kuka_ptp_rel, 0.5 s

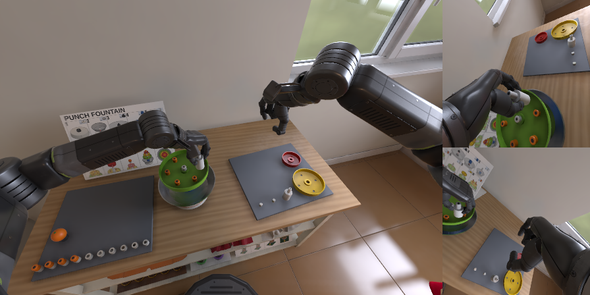R joints 80 45 -62 114 65 -85 43, 476 -139 1131, 0 1 -100, 94 34 0, 25, tips 16 19 106, 16 75 108, 6 44 75, -10 41 66, -21 39 59. L joints 68 40 -74 110 56 -64 31, 472 77 988, 1 0 -100, -79 61 -1, 22, tips 15 -28 124, 24 -65 125, 5 -66 125, -10 -42 56, -22 -42 51. Torso joints 365. Base. Head 0 46. Camera 75 0 1458, 69 0 -72, 0 -100 0

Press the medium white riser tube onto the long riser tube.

R: PTP_REL {A1 -0.02, A2 -0.02, A3 -0.01, A4 -0.09, A5 0.00, A6 0.04, A7 -0.06}
R: GRIP(25.3)
L: PTP_REL {A1 -1.30, A2 7.14, A3 1.59, A4 -1.13, A5 5.51, A6 3.39, A7 -8.43}
L: GRIP(7.5)
